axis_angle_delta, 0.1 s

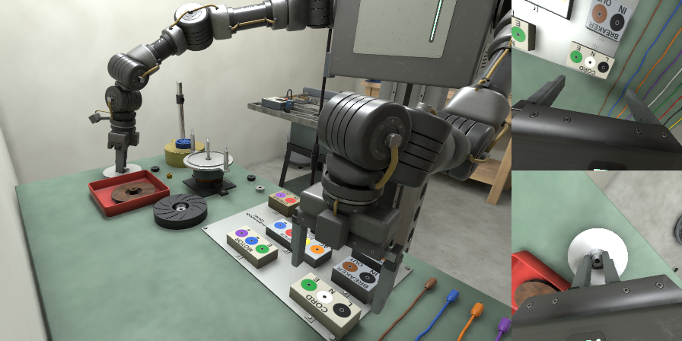R 590 -589 883, 13 -11 -99, -67 -74 0, 21. L 640 153 959, 0 0 -100, 0 100 0, 110. Base. Camera 956 278 1253, -69 -60 -40, -67 74 3

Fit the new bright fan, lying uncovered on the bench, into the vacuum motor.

right position: 0.0 0.1 0.3; gripper: 0.0
left position: 0.0 0.0 0.0
base: 0.0 0.0 0.0
